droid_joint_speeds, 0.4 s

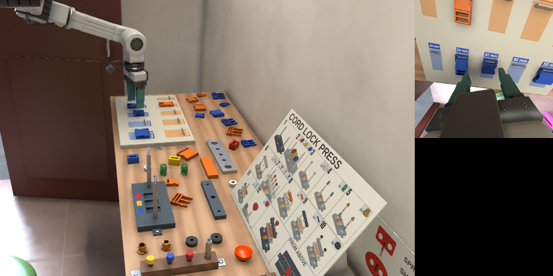R joints -98 73 109 81 -75 -69 -8, 620 385 68, 0 0 -100, 33 -94 0, 65. Torso joints 479. Base. Camera 492 -1038 681, 25 85 -47, 97 -25 6

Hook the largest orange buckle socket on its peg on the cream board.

[0.27, -0.17, -0.09, 0.40, 0.30, -0.22, -2.10, 0.31, 0.000, 0.000, 0.000, 0.000]
